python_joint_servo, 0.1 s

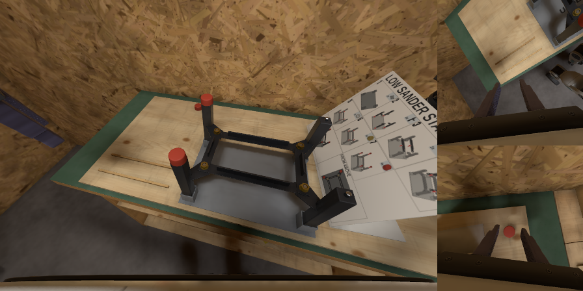R joints 88 62 -99 47 -89 60 15, 579 -650 74, 33 -18 -93, -48 -88 0, 56. L joints 126 74 -93 124 -77 106 11, 368 339 286, 22 8 -97, -60 -77 -20, 50. Torso joints 356. Base. Head 0 50. Camera 147 0 506, 64 0 -77, 0 -100 0
right.servo_j([1.536, 1.076, -1.731, 0.812, -1.553, 1.051, 0.265])
right.gripper.move(0.056)
left.servo_j([2.201, 1.297, -1.623, 2.164, -1.338, 1.851, 0.198])
left.gripper.move(0.050)
torso.move(0.356)
base.move(0.000, 0.000, 0.000)
head.move(0.001, 0.874)

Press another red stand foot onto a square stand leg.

right.servo_j([1.526, 1.074, -1.730, 0.808, -1.550, 1.042, 0.264])
